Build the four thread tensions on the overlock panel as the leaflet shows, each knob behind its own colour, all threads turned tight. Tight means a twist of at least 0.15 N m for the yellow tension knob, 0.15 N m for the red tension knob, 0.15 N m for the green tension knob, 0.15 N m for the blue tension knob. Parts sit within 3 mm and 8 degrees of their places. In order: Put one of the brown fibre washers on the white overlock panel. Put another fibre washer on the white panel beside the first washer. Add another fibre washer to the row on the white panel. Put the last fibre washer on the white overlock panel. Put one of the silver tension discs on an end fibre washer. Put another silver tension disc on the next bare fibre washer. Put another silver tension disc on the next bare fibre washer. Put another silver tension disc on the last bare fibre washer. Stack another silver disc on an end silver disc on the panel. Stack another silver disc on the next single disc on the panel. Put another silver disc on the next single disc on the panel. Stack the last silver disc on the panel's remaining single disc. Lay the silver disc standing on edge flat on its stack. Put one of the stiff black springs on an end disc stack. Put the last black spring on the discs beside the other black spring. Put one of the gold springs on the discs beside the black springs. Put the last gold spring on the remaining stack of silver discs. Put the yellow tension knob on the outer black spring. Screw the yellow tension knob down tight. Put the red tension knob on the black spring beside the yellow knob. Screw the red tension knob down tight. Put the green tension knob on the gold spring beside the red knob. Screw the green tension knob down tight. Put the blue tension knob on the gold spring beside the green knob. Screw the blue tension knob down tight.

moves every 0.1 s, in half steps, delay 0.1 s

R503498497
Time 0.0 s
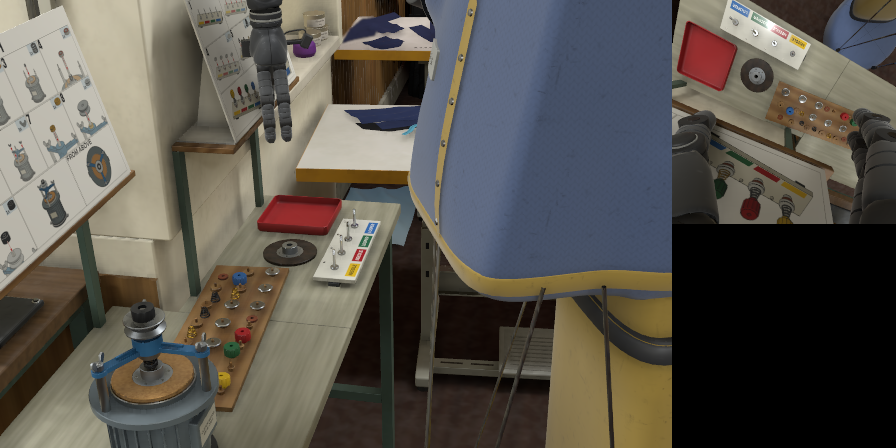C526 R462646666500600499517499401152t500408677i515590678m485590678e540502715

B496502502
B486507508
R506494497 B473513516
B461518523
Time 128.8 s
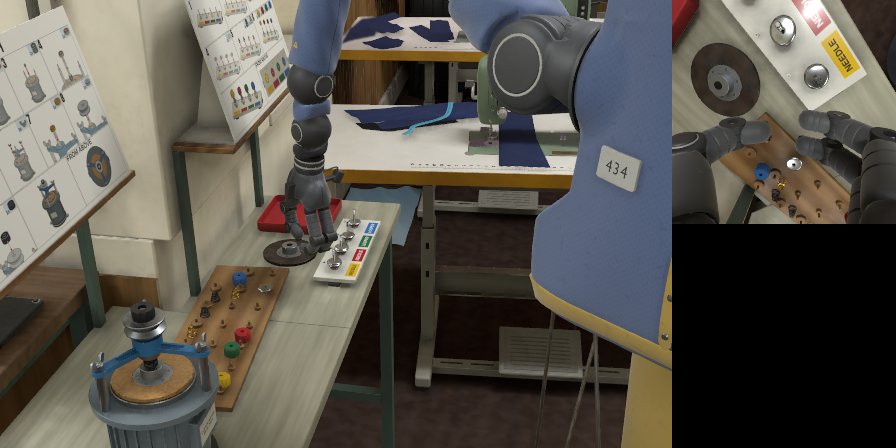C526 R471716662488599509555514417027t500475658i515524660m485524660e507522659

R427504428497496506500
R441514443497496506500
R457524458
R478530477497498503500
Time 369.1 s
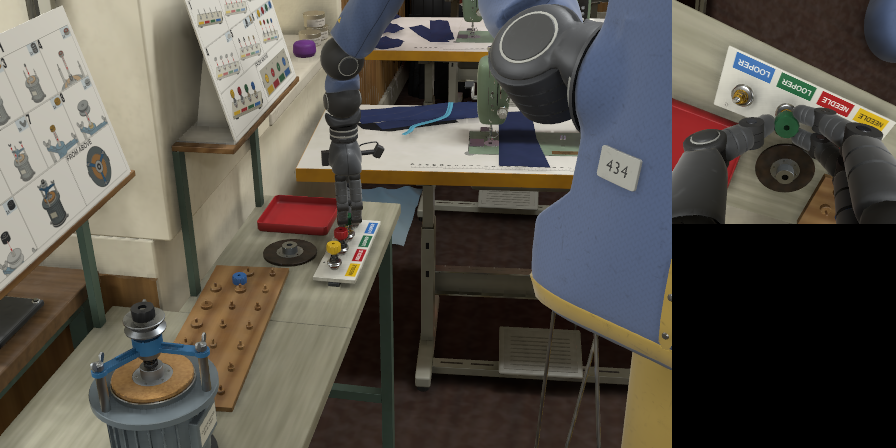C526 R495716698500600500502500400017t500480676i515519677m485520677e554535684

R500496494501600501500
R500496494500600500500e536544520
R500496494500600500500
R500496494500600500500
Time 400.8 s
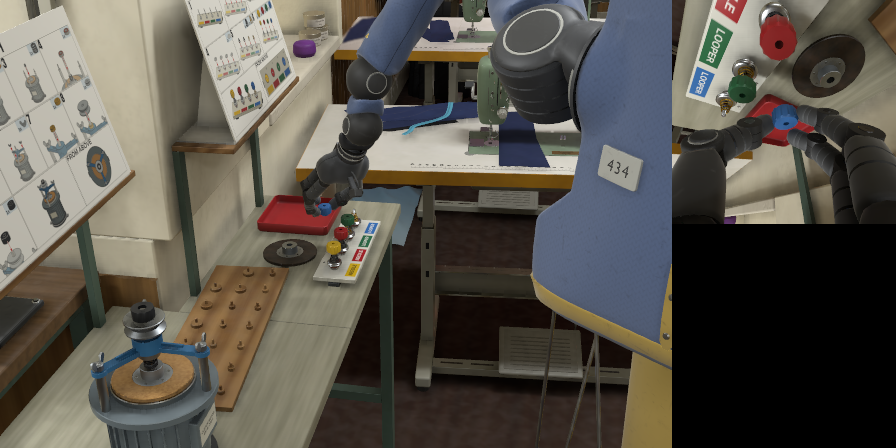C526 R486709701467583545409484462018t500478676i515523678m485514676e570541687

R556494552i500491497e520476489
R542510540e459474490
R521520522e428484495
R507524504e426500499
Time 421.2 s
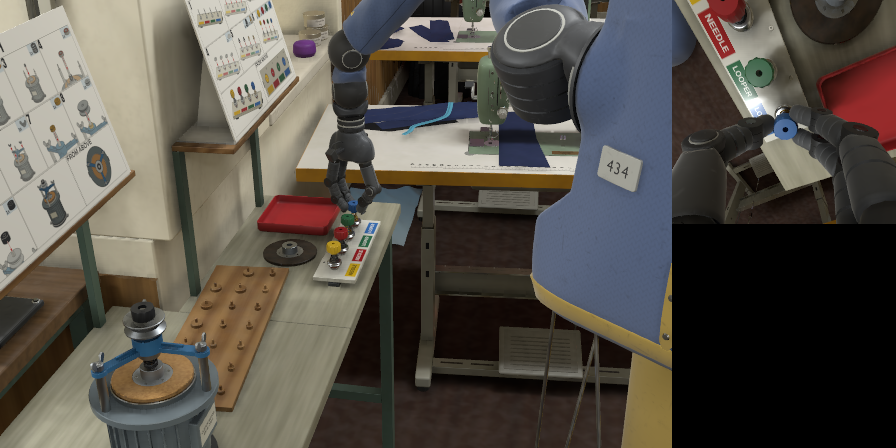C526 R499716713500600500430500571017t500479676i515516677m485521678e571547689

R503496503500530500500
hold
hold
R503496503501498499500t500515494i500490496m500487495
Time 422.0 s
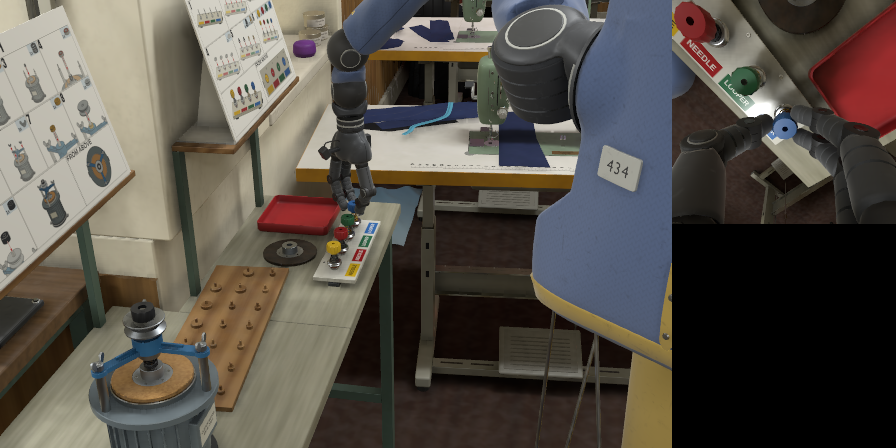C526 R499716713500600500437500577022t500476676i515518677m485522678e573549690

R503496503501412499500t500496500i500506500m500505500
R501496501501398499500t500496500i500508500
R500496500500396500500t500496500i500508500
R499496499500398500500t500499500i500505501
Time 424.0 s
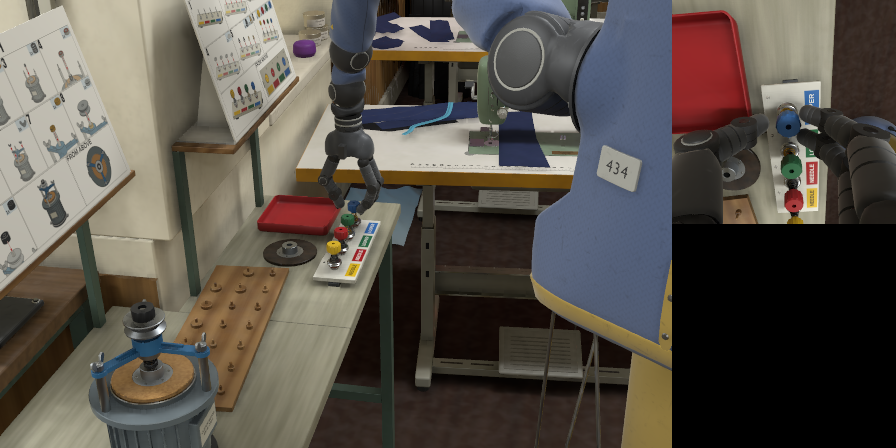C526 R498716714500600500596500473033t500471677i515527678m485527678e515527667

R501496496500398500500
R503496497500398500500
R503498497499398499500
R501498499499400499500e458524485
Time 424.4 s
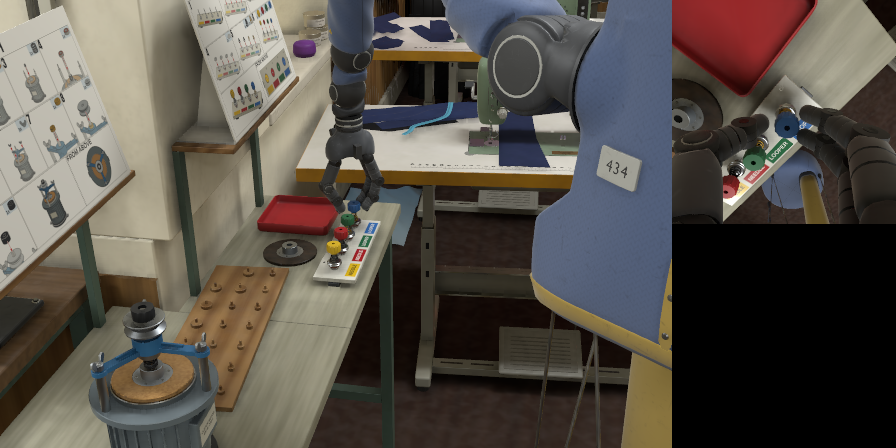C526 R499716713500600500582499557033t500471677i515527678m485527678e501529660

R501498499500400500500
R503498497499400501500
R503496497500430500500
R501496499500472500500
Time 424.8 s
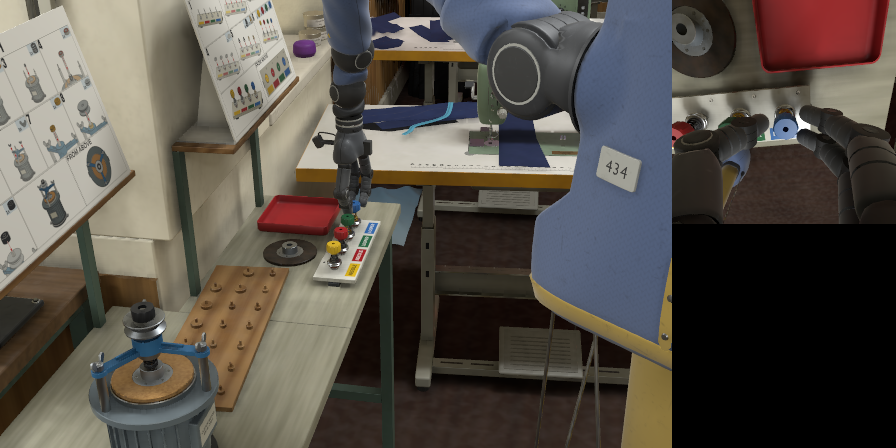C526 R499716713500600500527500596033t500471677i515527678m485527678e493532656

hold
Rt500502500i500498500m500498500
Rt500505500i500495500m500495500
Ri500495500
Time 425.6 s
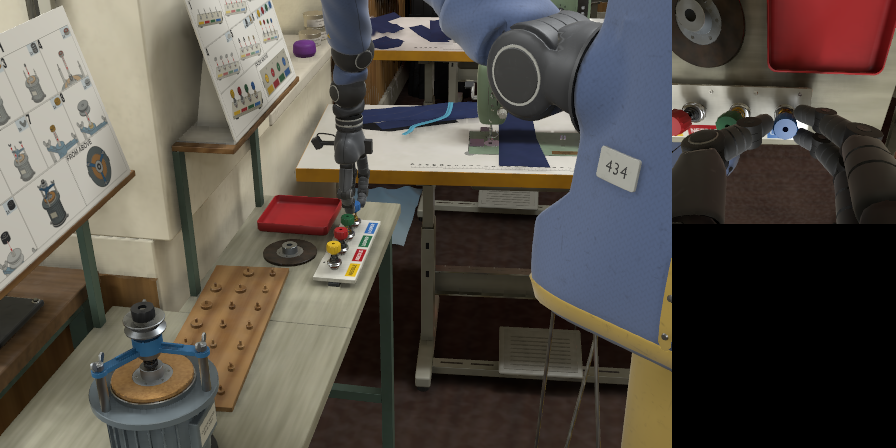C526 R499716713500600500526500597022t500477677i515520678m485522679e493532656

Ri500495500
Rt500508497i500496498m500493498
Rt500518494i500490496m500487496
Rt500519493i500489495m500485495
R501496499500530500500i500489495
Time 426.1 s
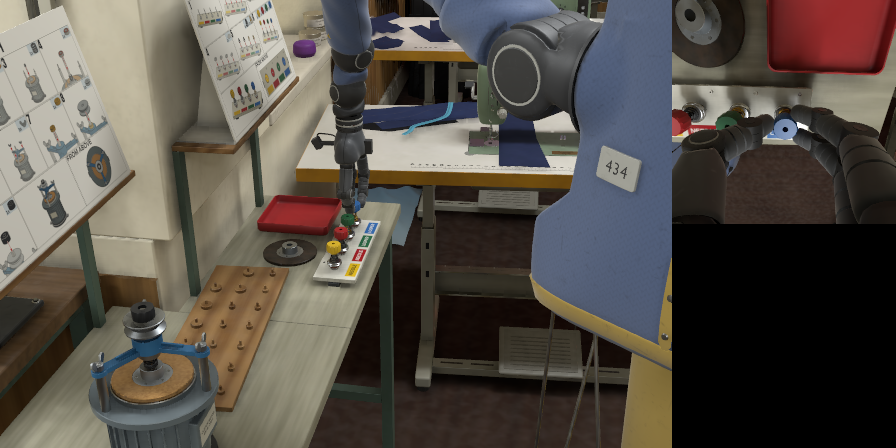C526 R499716713500600500526500597018t500478676i515517678m485521678e493532656

R500496500501572501500t500517493i500488495m500485495
R500496500501596501500t500519492i500487495m500483494e539498529
R501496499500602503500t500521491i500485494m500481493
R501496499499602501500t500523490i500484493m500480492
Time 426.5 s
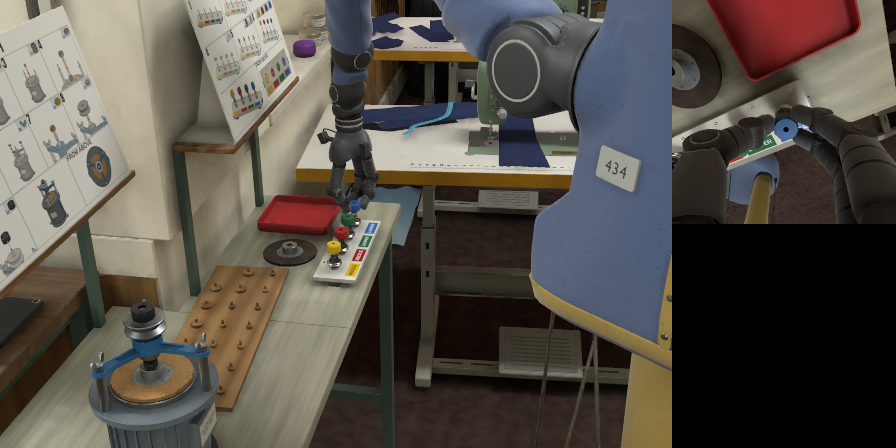C526 R499716713500600500573500568017t500479676i515516677m485521678e499530659

R500496497500600500500
R499496496500600500500e545502529
R499496496501602501500
R499496496501602501500
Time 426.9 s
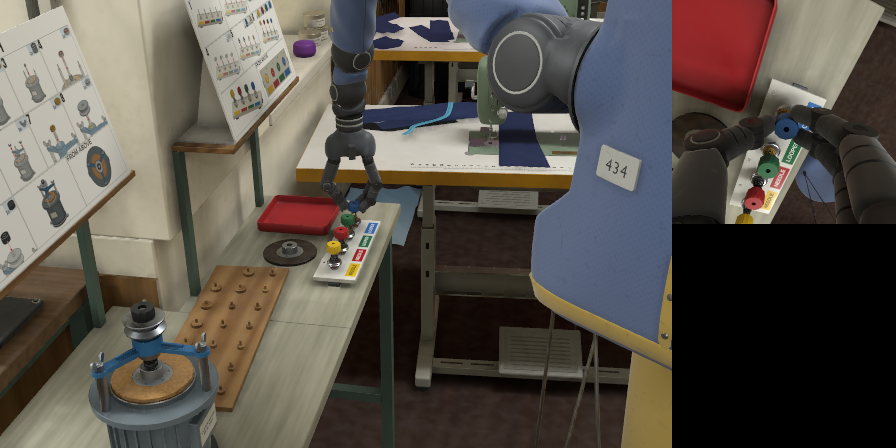C526 R499716714500600500599500487017t500480676i515516677m485521678e512527666

R497496497500602500500
R496496496500602500500
R496496496501600501500e553514532
R496496496501600501500
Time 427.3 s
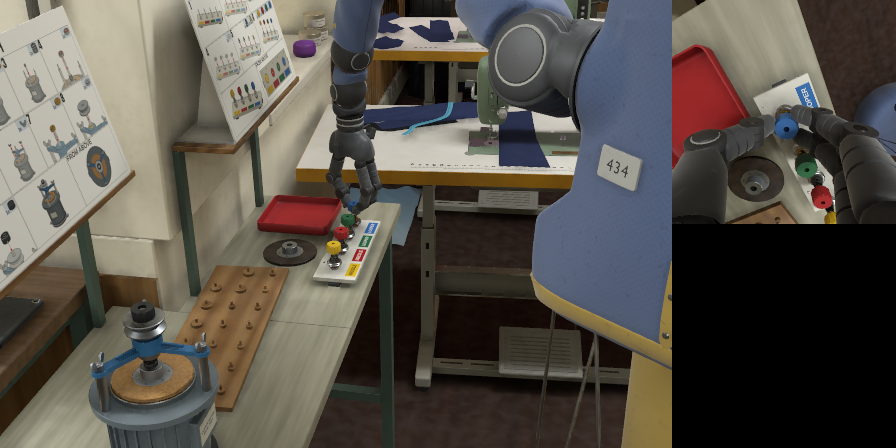C526 R499716714501600500569500427017t500480676i515516677m485521678e520527670

R494496497501600501500
R494496497501602501500
R493496498501602501500
R493496498501602501500
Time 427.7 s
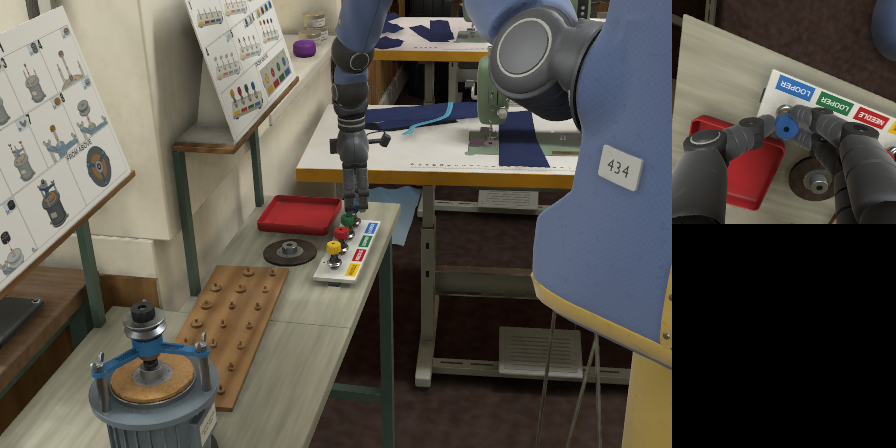C526 R500716714500600500498500400017t500480676i515516677m485521678e533528675

R493496498501600501500
R493496501501600501500e553532529
R493496501501602501500
R494496503501602501500
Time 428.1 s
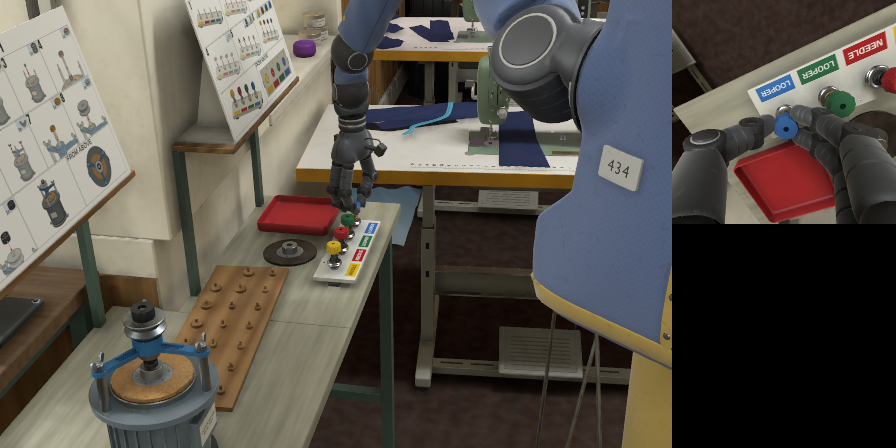C526 R500716713500600500428500430017t500480676i515516677m485521678e546532681

R494496503503602500500
R494496503503602500500
R496496504501600501500
R496496504501602501500
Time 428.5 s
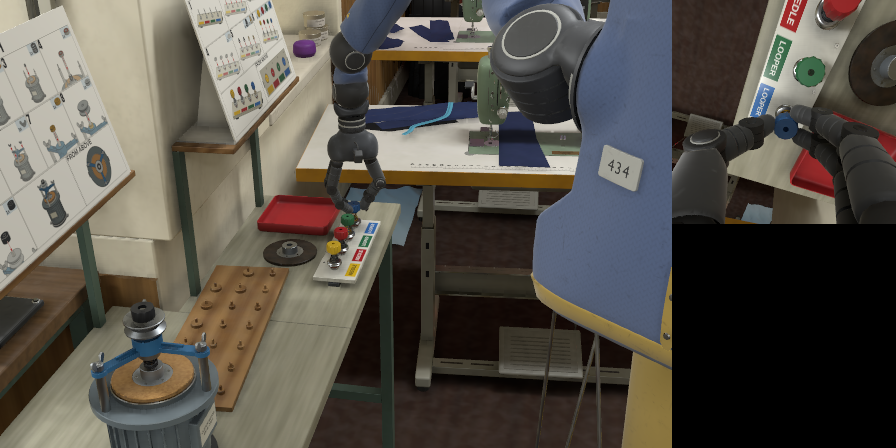C526 R500716713500600500400500501017t500479676i515516677m485520678e559538685

R499496504503602500500
R499496504501602499500
R499496504500600500500e541554519
R501496504501572501500
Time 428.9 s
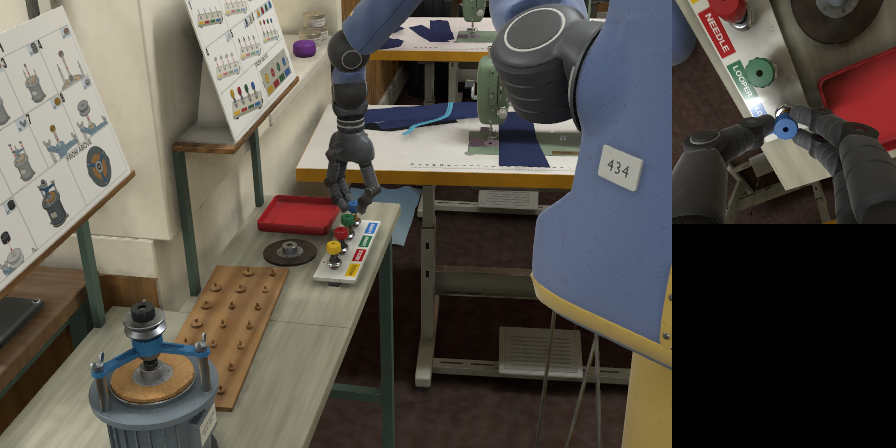C526 R499716713500600499430500571017t500479676i515516677m485520678e570546689

R503496503503530500500
R503496503501506499500
hold
Rt500521491i500486495m500482494
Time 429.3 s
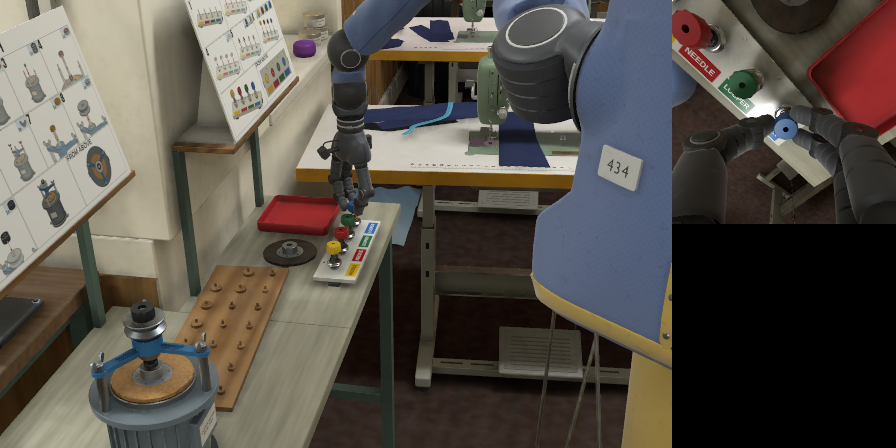C526 R499716713500600500448500585017t500479676i515516677m485520678e575551691

Rt500510497i500494498m500492498
R504496504501496499500t500499500i500501500m500501500
R504498504501486499500t500498500i500501500m500502500
R504498504500474500500t500498500i500503500m500503500
R503496503500446500500t500497500i500504500m500504500
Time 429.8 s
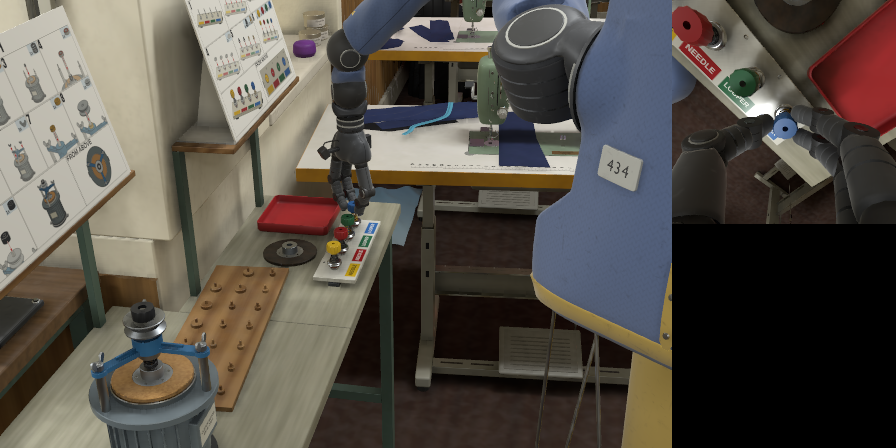C526 R499716713500600500444500583020t500477677i515517677m485522678e574550690

R503496503501416499500t500496499i500509500m500504500
R501496501501400499500t500496499i500509500m500503500
R500496500500396500500i500507501
R500496500500398500500t500499501i500503501m500501500
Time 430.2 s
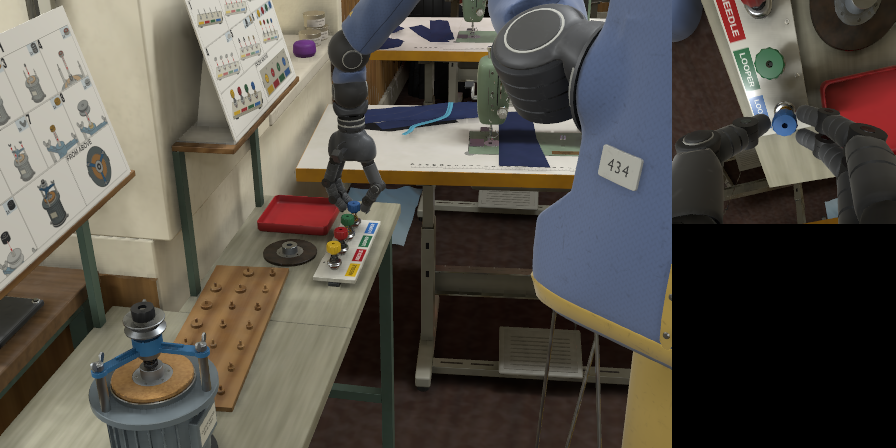C526 R500716714500600500405500531032t500472676i515526677m485526678e563541687

R499496499500400500500i500500501
R499496499500400500500t500501500i500499500
R499496499500400500500
R499496499500400500500
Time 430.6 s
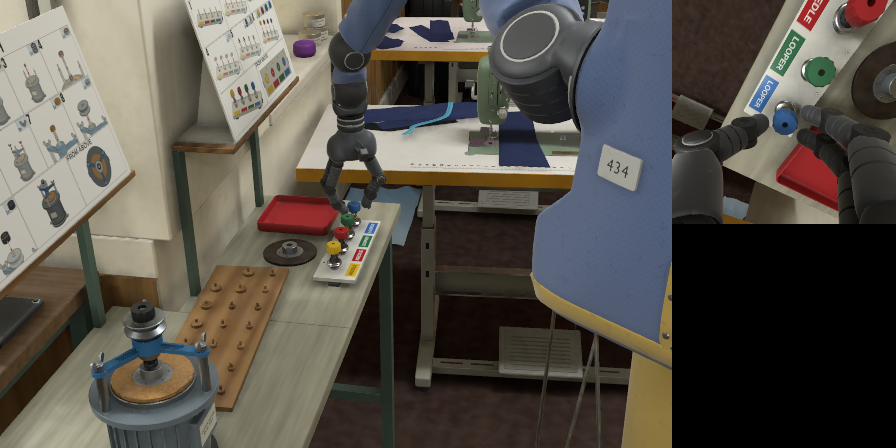C526 R499716714500600500411500455033t500471677i515527678m485527678e551534682

R499496499500398500500e439490484
R499498499500398500500
R499498499500400500500
R499498496500400500500
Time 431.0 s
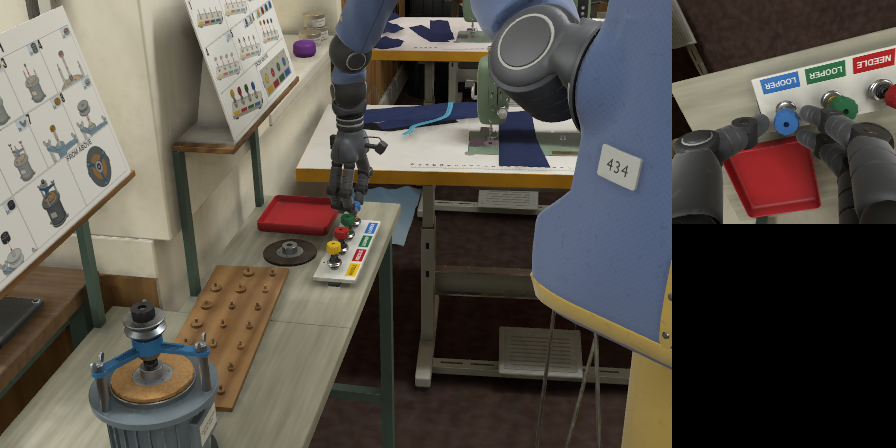C526 R499716714500600500459500409033t500472676i515527678m485527678e541531679

R499496496500398500500
R499496496500400500500
R499496496500398500500e442506481
R500496497500400500500
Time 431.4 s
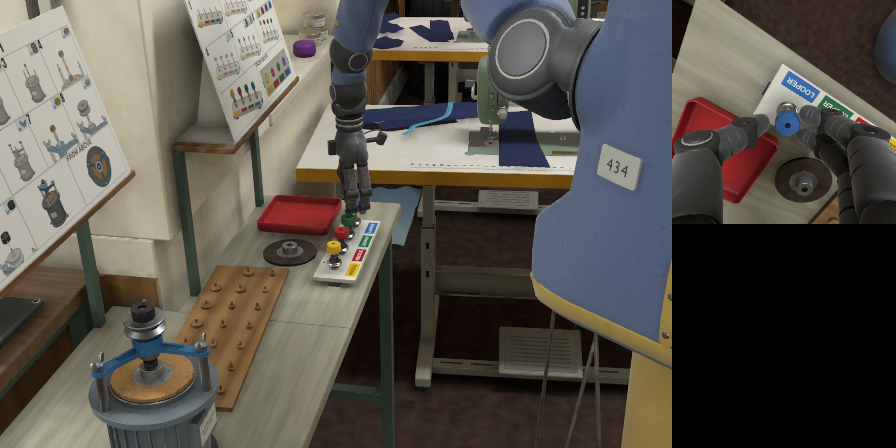C526 R498716714500600500536500407033t500472676i515527678m485527678e528528673

R500498497500400500500
R500498497500398500500
R499496496500398500500
R500496494500400500500e451516481
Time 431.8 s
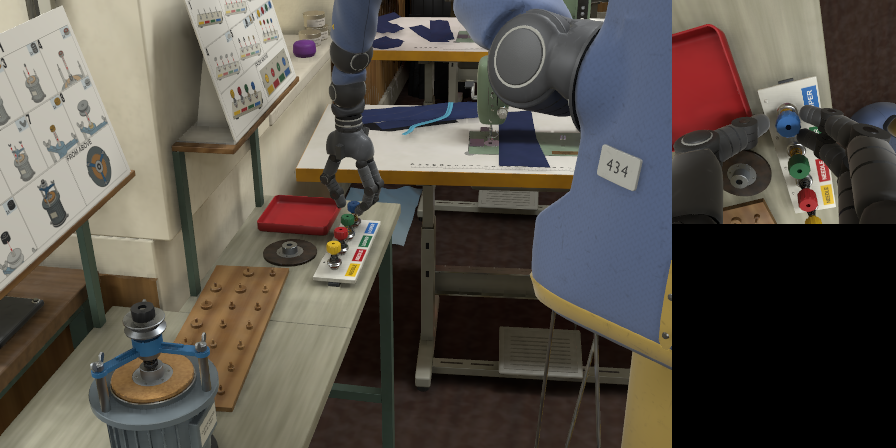C526 R498716714500600500591500459033t500472676i515527678m485527678e516527668

R501496496500400500500
R503496497500398500500
R503498497500400500500
R503498497499400499500e456524487
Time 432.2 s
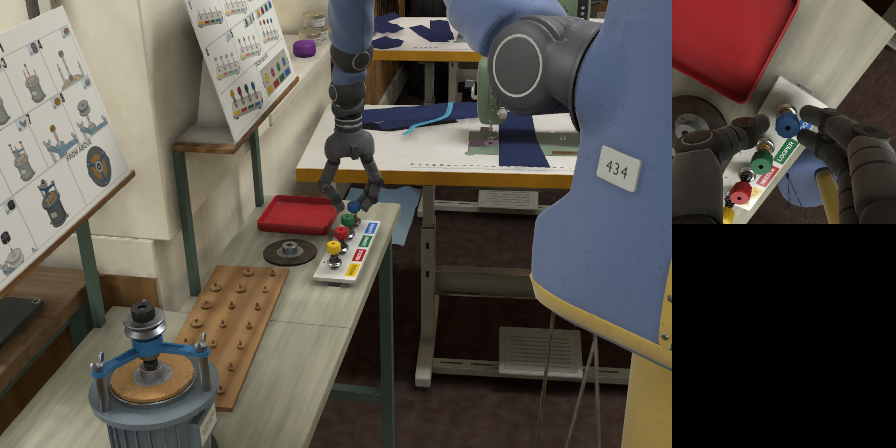C526 R498716713500600501594500535033t500472676i515527678m485527678e505528662

R503496497499400499500
R503498497500398500500
R503498497500418500500
R501496499500460500500
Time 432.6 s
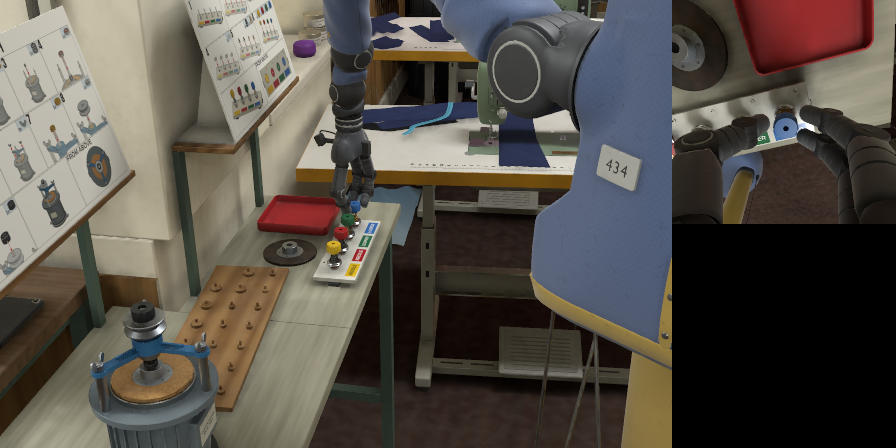C526 R499716713500600500542500591033t500472676i515527678m485527678e495531657

hold
R501498499499500501500
Rt500504500i500495500m500495500
hold
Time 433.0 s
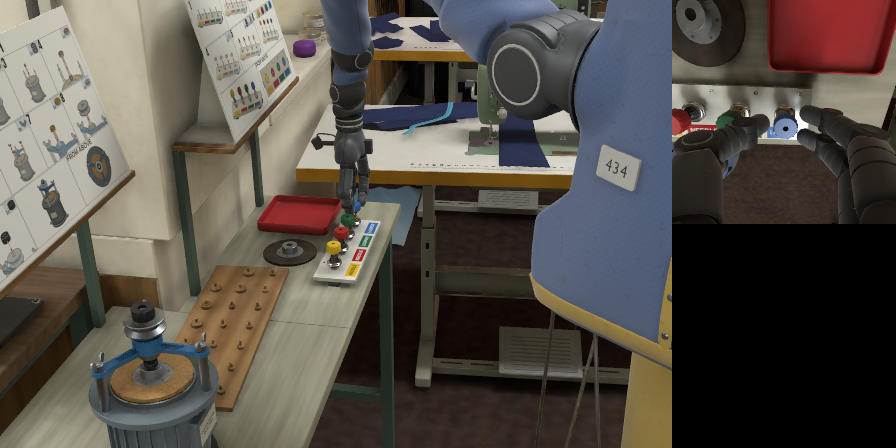C526 R499716713500600500525500597032t500472676i515527678m485527678e493532656

Rt500504500i500495500m500495500
Rt500504500i500495500m500495500
Rt500504500i500495500m500500499
Rt500499500i500495500m500500499
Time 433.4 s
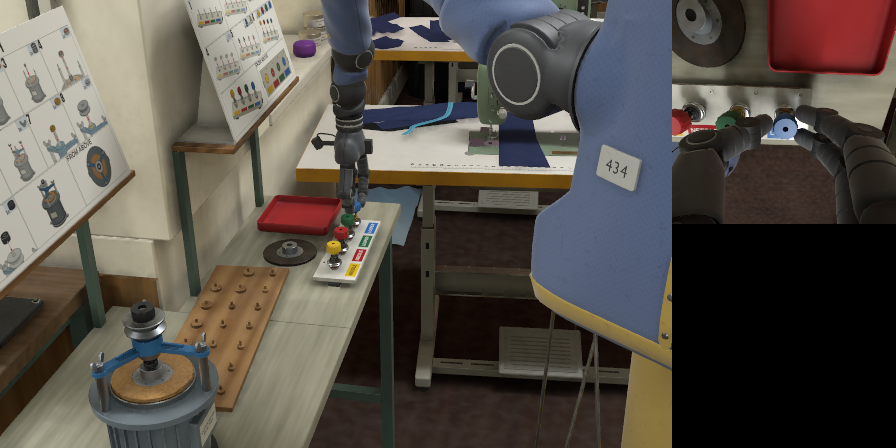C526 R499716713500600500525500597024t500476676i515521678m485523679e493532656

Ri500495500
Ri500498500
Rt500509498i500495498m500494499
Rt500515495i500490496m500490497
R501498499500520500500t500513496i500491496
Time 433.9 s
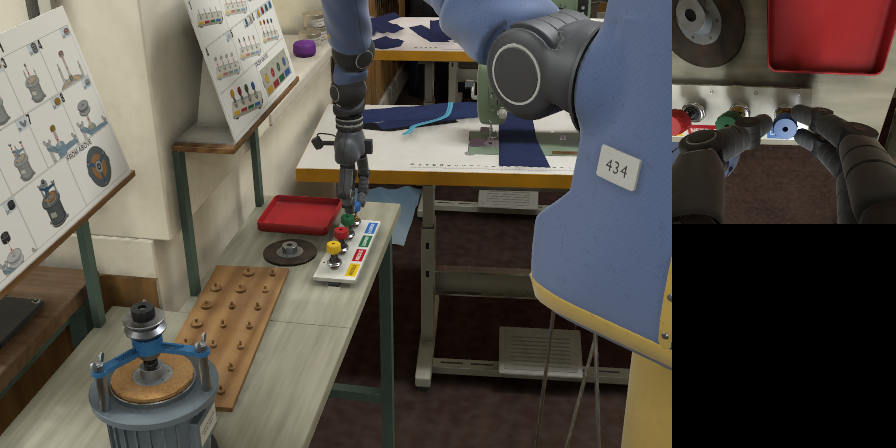C526 R499716713500600500525500597021t500476676i515517678m485523678e493532656

R501496499500560500500t500514495i500490496m500489497e524502519
R501496499501590501500t500515494i500488495m500487496
R501496499501600501500t500518493i500487495m500485495
R501496499500602500500t500519492i500485494m500483494e542500529
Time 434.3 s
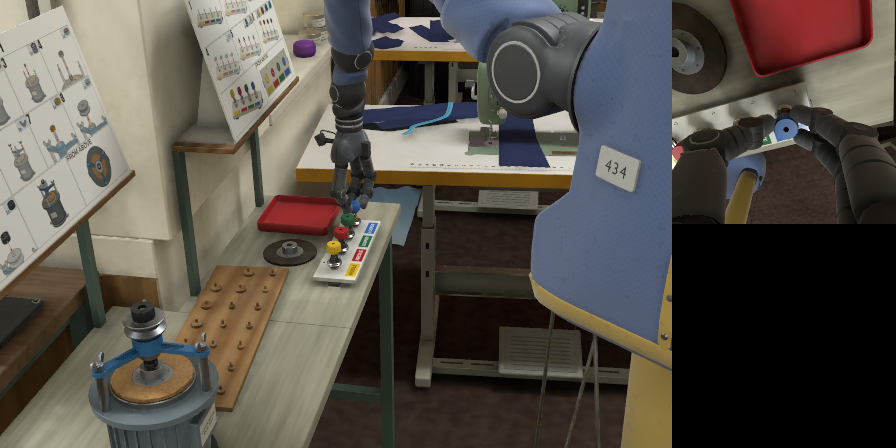C526 R499716713500600500561500579018t500479676i515516678m485522678e498530659

R500496497500602500500t500521491i500483493m500481493
R500496497500602500500m500482493
R500496497500600500500
R499496496501600501500e546506530
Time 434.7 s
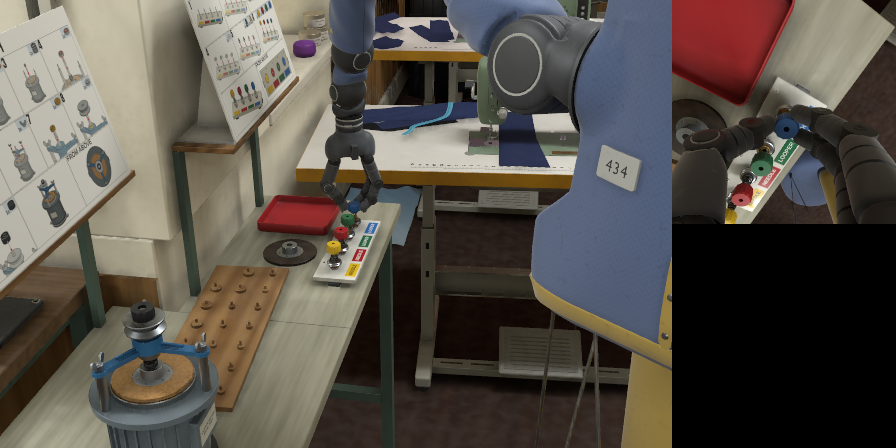C526 R499716714500600500599500513017t500480676i515516678m485522678e508528664

R499496496501602501500
R497496497501602501500
R496496496500600500500
R496496496500600500500e552516530
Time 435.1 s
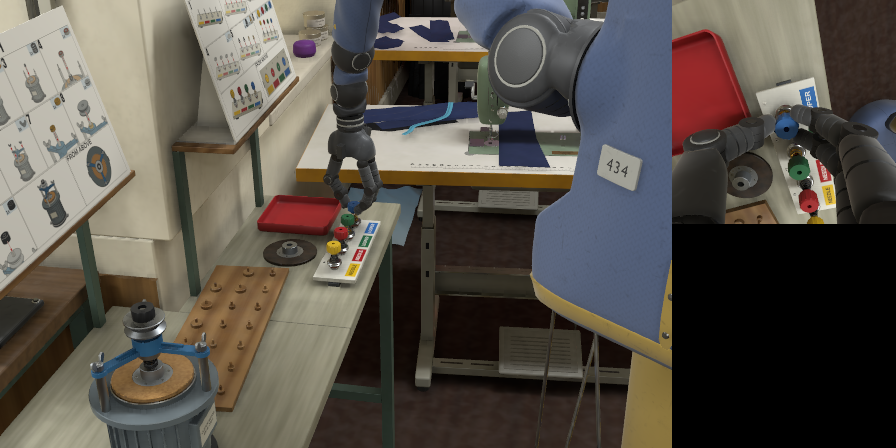C526 R499716714500600500573500432017t500480676i515516678m485522678e522527671

R494496497501602501500
R494496497501602501500
R494496497501602501500
R493496498501602501500
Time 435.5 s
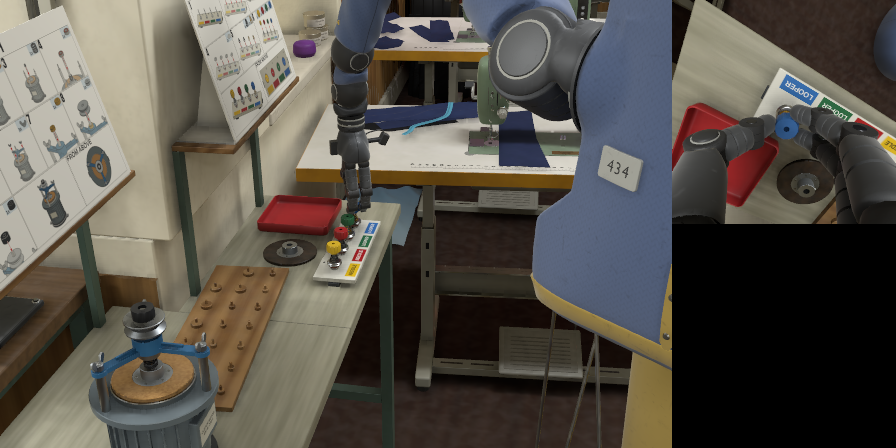C526 R500716714501600500514500401017t500480676i515516678m485522678e532528675

R493496498501600501500
R493496501501600501500
R493496501501602501500
R493496501501602501500e555536528
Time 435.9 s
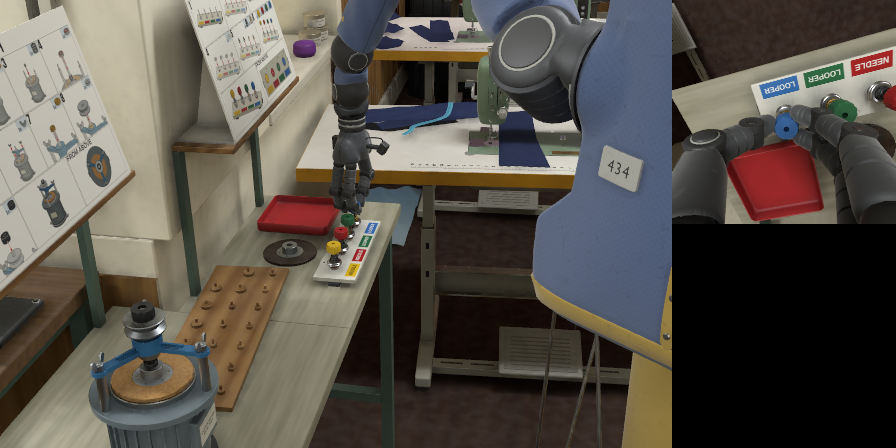C526 R500716714500600500433500426017t500480676i515516678m485522677e548533681

R494496503501602501500
R494496503503602500500
R496496504503600500500
R496496504503602500500
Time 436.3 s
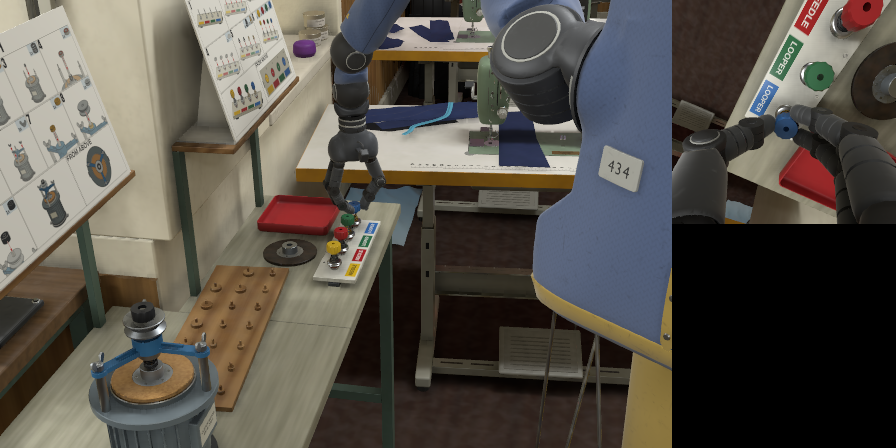C526 R500716713500600499400500495017t500479676i515516677m485521677e561540686

R497496506503602500500
R499496504501602501500
R499496504501602501500
R501496504503582500500
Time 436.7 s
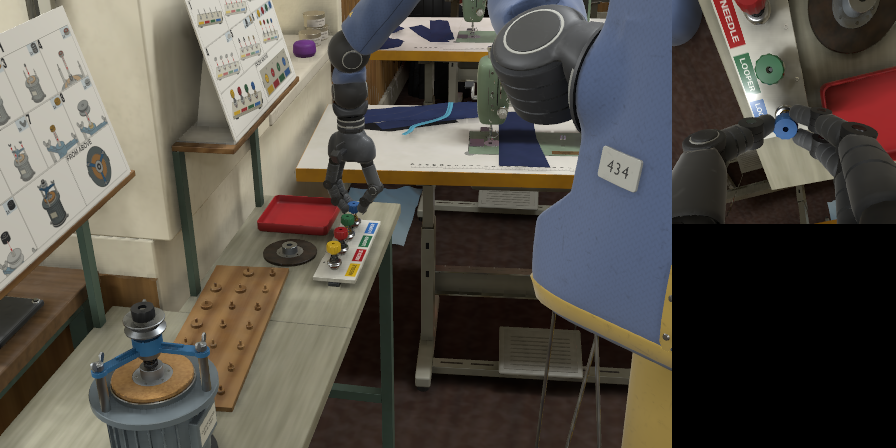C526 R499716713500600499420500559017t500479676i515515677m485521677e570546689

R501496504501542499500
hold
hold
Rt500518492i500488495m500486495
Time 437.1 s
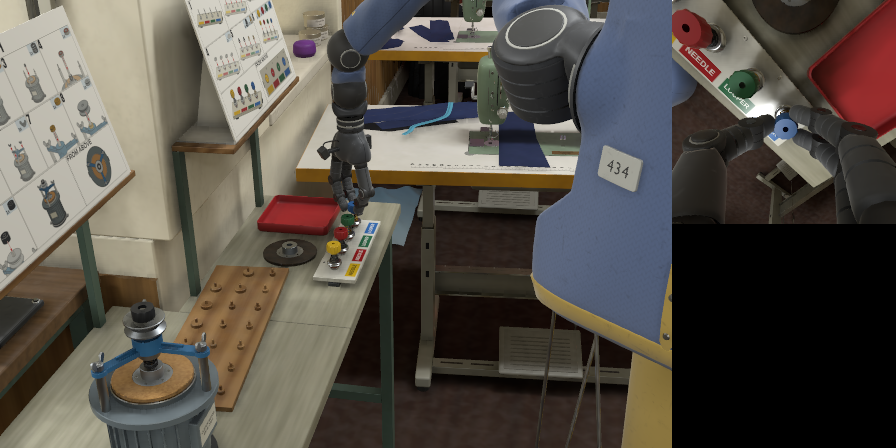C526 R499716713500600499447500585017t500479676i515515677m485521677e574550690

R504496504503496500500t500507497i500495498m500495498
R504496504503484500500t500499500i500501500m500501500
R504498504501466499500t500498500i500502500m500502500
R504498504501436499500t500498500i500503500m500503500
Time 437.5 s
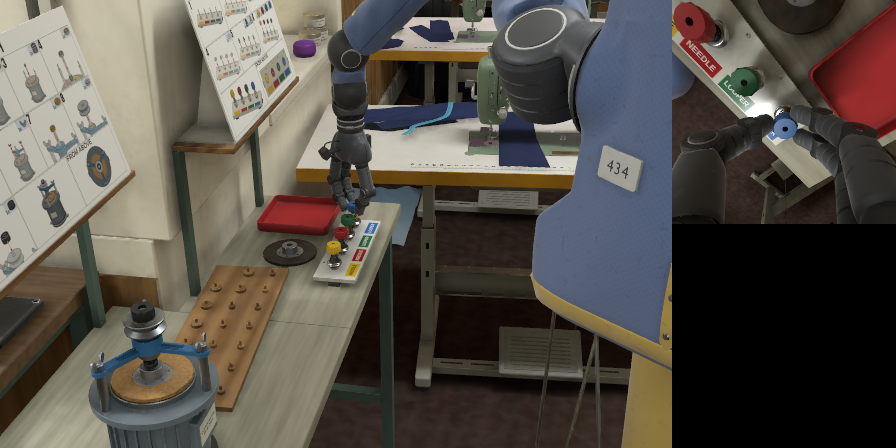C526 R499716713500600500437500578021t500476676i515517678m485522677e572549690

R504496504500410500500t500497500i500504500m500504500
R503496503500400500500t500496500i500510500m500504500e448474489
R501496501501396499500t500495500i500510500
R500496500501396499500t500498500i500508500m500501501
